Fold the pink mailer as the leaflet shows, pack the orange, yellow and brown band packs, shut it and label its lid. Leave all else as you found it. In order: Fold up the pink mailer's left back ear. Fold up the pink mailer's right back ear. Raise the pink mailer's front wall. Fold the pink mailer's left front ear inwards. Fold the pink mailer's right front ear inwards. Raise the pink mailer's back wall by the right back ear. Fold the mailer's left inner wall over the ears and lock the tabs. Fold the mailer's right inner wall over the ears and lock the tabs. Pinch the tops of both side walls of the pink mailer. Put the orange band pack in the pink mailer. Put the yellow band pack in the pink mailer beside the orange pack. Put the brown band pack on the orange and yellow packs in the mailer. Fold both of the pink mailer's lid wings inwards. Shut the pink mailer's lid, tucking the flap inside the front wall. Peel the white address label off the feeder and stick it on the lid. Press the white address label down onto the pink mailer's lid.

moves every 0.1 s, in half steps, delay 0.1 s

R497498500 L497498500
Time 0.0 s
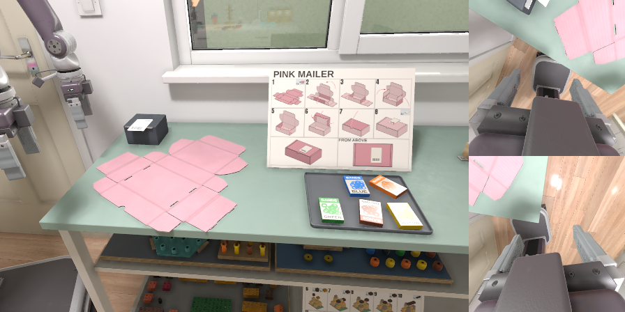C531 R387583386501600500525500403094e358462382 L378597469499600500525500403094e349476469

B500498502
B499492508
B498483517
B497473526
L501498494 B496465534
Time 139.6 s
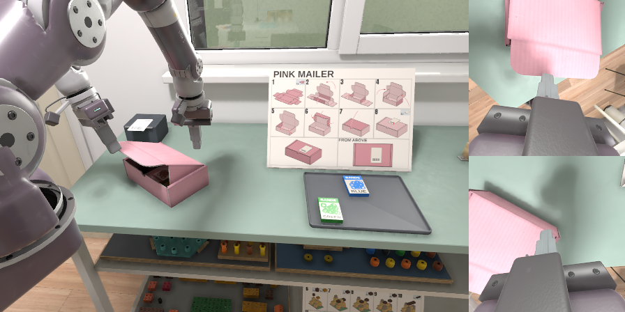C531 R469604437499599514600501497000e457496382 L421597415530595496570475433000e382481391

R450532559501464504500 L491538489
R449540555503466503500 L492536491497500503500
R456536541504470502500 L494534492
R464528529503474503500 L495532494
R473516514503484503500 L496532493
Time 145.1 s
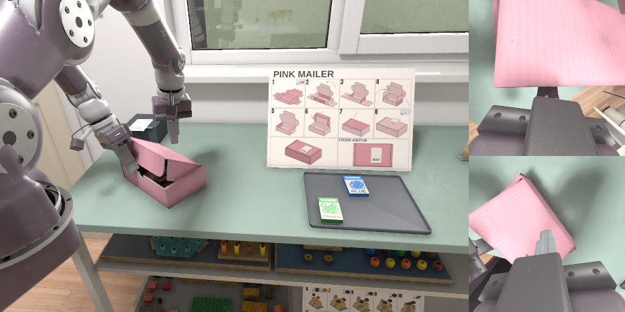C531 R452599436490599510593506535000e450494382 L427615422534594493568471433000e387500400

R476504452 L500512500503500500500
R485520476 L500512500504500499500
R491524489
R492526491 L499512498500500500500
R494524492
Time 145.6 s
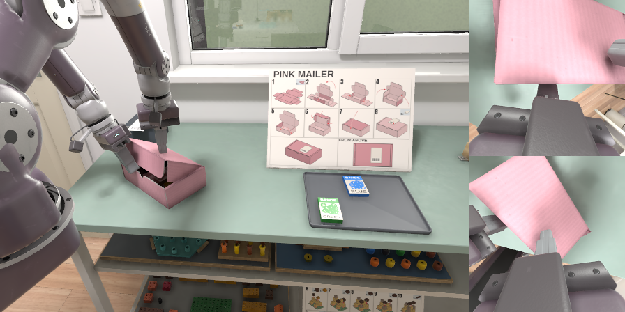C531 R447600425492599508594505535000e447488379 L427615422535593496568471432000e386500399

R495520494 L497508497
R495514497 L495498491
R496512495 L493486488501500502500
R495514494 L489476493501504504500
R495520491 L487470503500510510500
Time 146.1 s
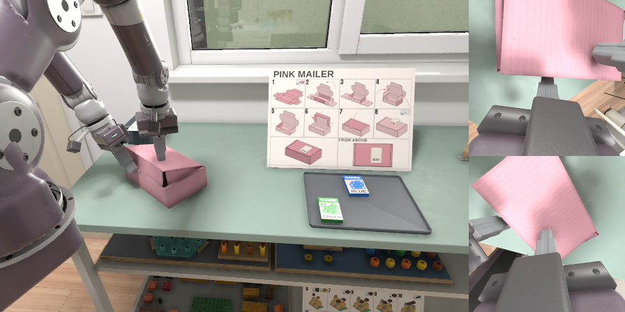C531 R446605424492599507594505535000e446490380 L426615421535594496568471432000e385499397

R495528491 L481470518499514514500
R495532494 L473470533498516517500
R496530495 L469472541498516517500
R497524497 L469474541500516516500
R500520497 L472476536501516517500
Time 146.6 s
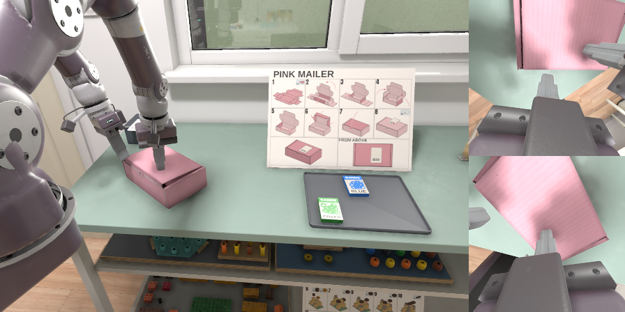C531 R445612422492599507594505535000e446495382 L420607427523597491562478424000e386491403

R500516497 L477480529504514520500
L482484525505514519500
R500508497 L486486524505514519500
L488486523508514519500
L491488520508514519500
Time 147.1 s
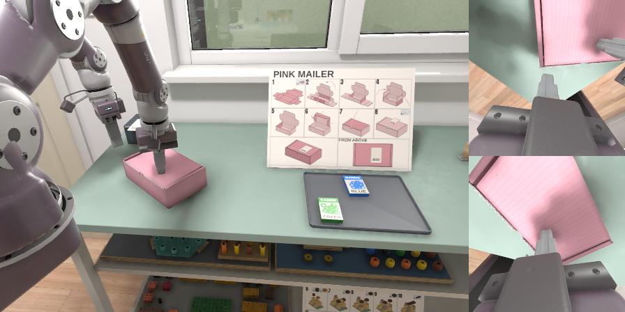C531 R445615422492599507594505535000e446497383 L414602435506599492553490416000e387488406

L495492512506508513500
hold
hold
hold
hold
L502500499
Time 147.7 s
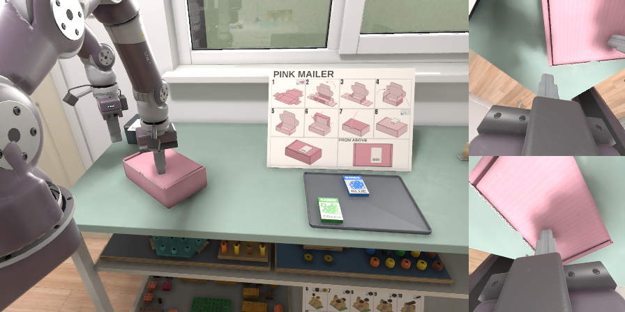C531 R445615422492599507594505535000e446497383 L413600439497600496548498412000e389488406

L503500497
hold
hold
hold
R500488497 L499494511511508501510
R500472497 L498488523523516502512
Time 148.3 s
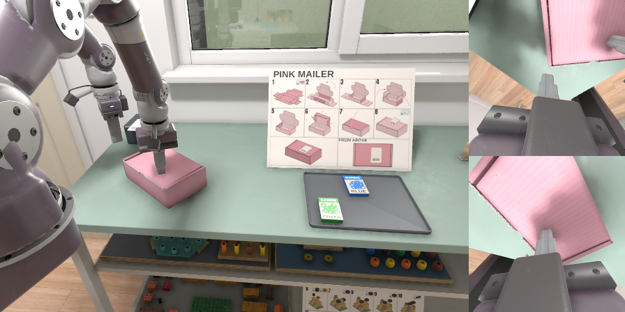C531 R445615422492599507594505535000e446497383 L413601439497600497548499412000e389488405

R500462500500498500500 L497486525527518504500
R499464496500496500500 L497488525529516504506
R502470493503490500500 L497492528529516504500
R508476491503486500500 L497494531528518506506
R514480486503484500500 L498496533528518506500
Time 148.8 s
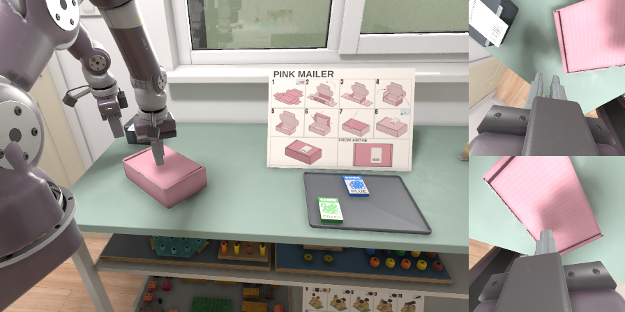C531 R445606421492599508592505540000e446491380 L413598447495597523533523408024e389486401

R518480480504484499500 L498496533529516504505
R523480474504482499500 L498498533528516503500
R526482468503482500500 L498498533529518504504
R531484465504484502500 L497500534532518505500
R534486462504484502500 L497502534532518505504
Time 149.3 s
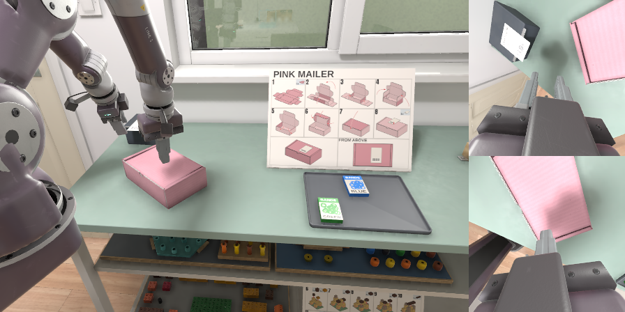C531 R451602416490599510584503554000e450485376 L412598456497588547517547413033e387491396

R537488460503484500500e515490487 L497506534532520505500e482550478
R539490456503486500500e530484480 L495510535533520506504e483554483
R544490453503486500500e535482476 L494514536535520505500e486556489
R546492449503484500500e538486477 L495514538534518503504e491550502
R549496447503484500500e521492485 L496516537534518503500e499546514
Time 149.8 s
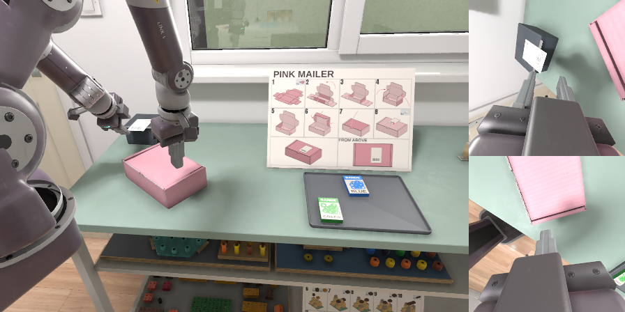C531 R462599404488599512576501565000e458479370 L411601466505571571500571429045e382504391

R548498448503486500500e523498487 L498516535531518503500e501546520
R529498466503490500500 L498510523520512502500e501530514
R509498485 L498502507
hold
hold
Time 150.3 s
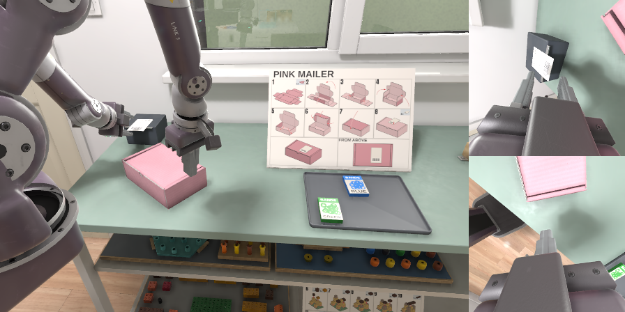C531 R470598396487598513570500572000e466478364 L411604472512558581492582443045e382513394

hold
hold
R500500500
R500500500 L497498500
hold
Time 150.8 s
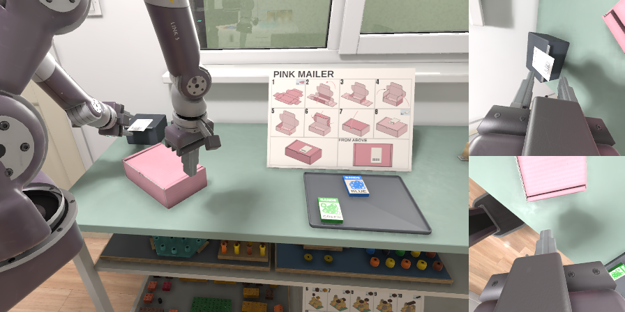C531 R470599396487598512570500572000e465478364 L411604472512558581492582443045e382513394

hold
hold
Re503498510 L500508510e508506516
L501516520500502500500e513512528
L502520524e507520525
Re500504500 L502520522e501528514
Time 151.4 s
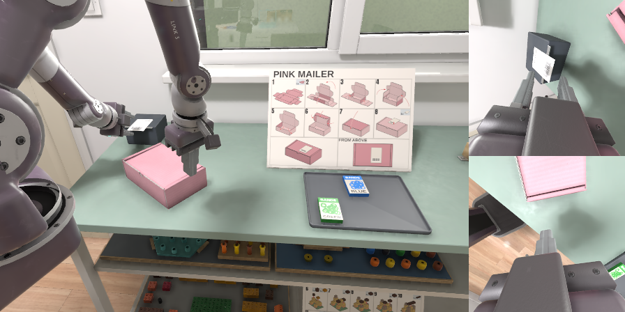C531 R471598396487598513570500572000e466477365 L412606474512558581491582443045e383514397

L502514519
L502512519
L502512522
L502508522503502500495
L501506514
